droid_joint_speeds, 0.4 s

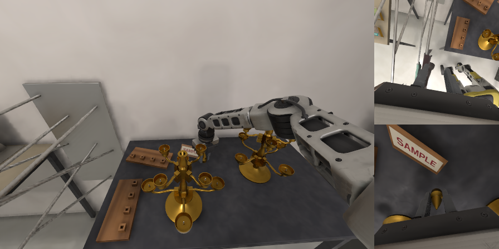R joints 86 32 -120 58 105 -61 18, 552 -283 46, 0 0 -100, 10 -100 0, 27. L joints 116 78 -83 126 108 -103 31, 335 297 370, 19 -7 -98, -34 -94 0, 38. Torso joints 464. Base. Head -21 33. Camera 123 -32 558, 78 -30 -54, -36 -93 0

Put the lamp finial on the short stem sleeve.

[0.02, 0.01, 0.01, 0.03, -0.01, -0.01, 0.01, 1.00, 0.00, 0.00, 0.00, 0.00, 0.00, 0.00, 0.00, 0.65, 0.000, 0.000, 0.000, 0.000, 0.00, 0.00]
